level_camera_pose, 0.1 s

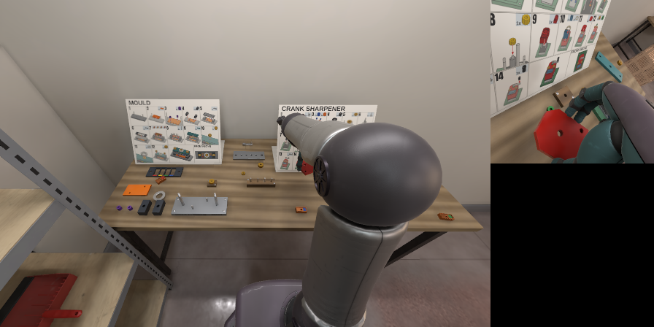R 240 496 491, 2 100 -3, 90 0 43, 53, tips 15 9 124, 24 77 125, 6 77 125, -10 42 56, -22 42 50. Base. Head 0 45. Camera 1417, 0 71 71, 100 0 0
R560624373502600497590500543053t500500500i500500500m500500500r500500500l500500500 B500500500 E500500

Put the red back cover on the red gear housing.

R578622369501600496595500532039t501514499i499494499m500494499r500499501l501500500
